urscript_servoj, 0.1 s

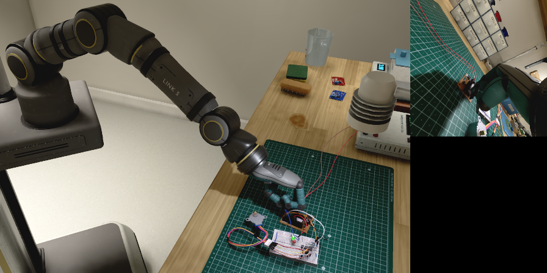R joints 50 57 -5 65 -10 3 2, 459 -548 24, 6 -36 -93, 67 -68 31, 0, tips 18 37 68, 16 38 103, 5 37 63. Torso joints 515. Camera 117 -951 559, 31 76 -58, 93 -38 0
servoj([0.8800, 0.9921, -0.0943, 1.1313, -0.1802, 0.0457, 0.0394])
rq_move(255)
set_thumb([0.018, 0.037, 0.068])
set_index([0.016, 0.038, 0.103])
set_middle([0.005, 0.037, 0.063])
set_torso([0.515])

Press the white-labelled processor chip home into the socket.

servoj([0.8784, 1.0114, -0.0945, 1.1294, -0.1805, 0.0480, 0.0395])
set_index([0.017, 0.031, 0.100])
